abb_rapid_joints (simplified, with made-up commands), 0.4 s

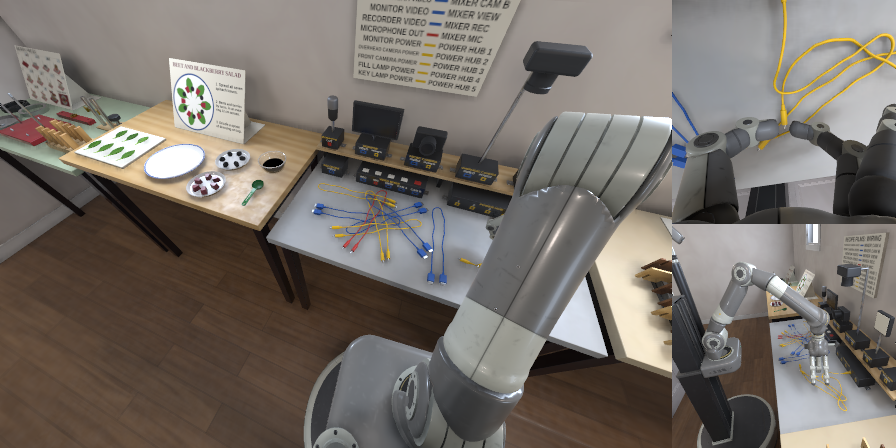R joints 2 31 -28 98 -3 63 55, 568 -238 68, -1 -5 -100, -28 -96 5, 12, tips 0 -19 158, 30 125 157, 0 17 160, -30 125 157. Torso joints 658. Base. Head 16 52. Camera 12 177 701, 59 17 -79, 28 -96 0
MoveAbsJ [2.0,31.0,-28.2,98.1,-3.4,63.4,54.7], v10, fine, tool0;
g_MoveTo 12.1;
Set_thumb [0.0,-18.5,157.7];
Set_index [30.3,124.7,157.0];
Set_middle [0.0,16.9,160.1];
Set_ring [-30.3,124.7,156.8];
Set_torso [658.4];
Set_base [0.0,0.0,0.0];
Set_head [16.1,51.9];

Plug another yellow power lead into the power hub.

MoveAbsJ [4.1,33.4,-25.7,100.0,-1.0,57.7,50.0], v100, fine, tool0;
g_MoveTo 11.9;
Set_thumb [0.0,-19.0,158.1];
Set_index [30.3,124.0,157.2];
Set_middle [0.0,17.0,160.2];
Set_ring [-30.3,124.8,156.4];
Set_head [16.2,51.9];
